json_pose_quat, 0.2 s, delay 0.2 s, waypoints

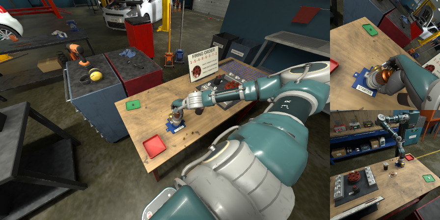R 411 -384 993, 0 0 -100, 99 -11 0, 57, tips 15 11 124, 20 83 125, 4 83 125, -13 84 122, -27 86 109. Base. Head -38 50. Camera 112 -54 1553, 50 -39 -77, -62 -79 0
{"arm": {"position": [0.411, -0.384, 0.993], "rotation": [0.000, -0.744, -0.668, 0.000], "gripper": 0.057, "thumb": [0.015, 0.011, 0.124], "index": [0.020, 0.083, 0.125], "middle": [0.004, 0.083, 0.125], "ring": [-0.013, 0.084, 0.122], "little": [-0.027, 0.086, 0.109]}, "base": [0.000, 0.000, 0.000], "head": [-0.664, 0.874]}

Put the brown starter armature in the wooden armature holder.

{"arm": {"position": [0.411, -0.383, 0.993], "rotation": [-0.002, -0.741, -0.671, 0.004], "gripper": 0.045, "thumb": [0.015, 0.019, 0.124], "index": [0.021, 0.075, 0.125], "middle": [0.004, 0.075, 0.125], "ring": [-0.013, 0.076, 0.122], "little": [-0.027, 0.079, 0.109]}, "base": [0.000, 0.000, -0.001], "head": [-0.661, 0.873]}
